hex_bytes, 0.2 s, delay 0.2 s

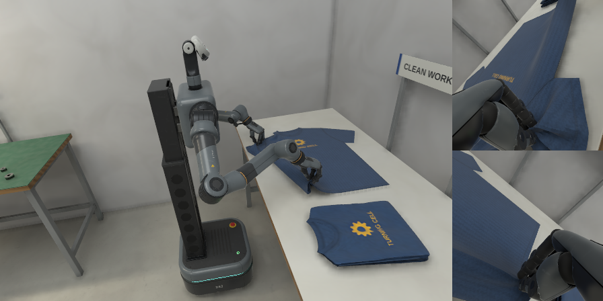R 301 761 984, 8 100 2, 99 -8 13, 0, tips 15 38 123, 24 50 125, 6 51 124, -13 48 121. L 107 821 1452, 2 100 0, -92 2 39, 0, tips 13 -35 123, 24 -49 124, 6 -53 126, -13 -49 122. Base. Camera 1655, -5 51 86, 99 11 0

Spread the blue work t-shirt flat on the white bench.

800800800800800800FFF8008008008008008008008008008008008007E47DF812800800800BD07E79A684D83261F8618006708417E56CD825800800800
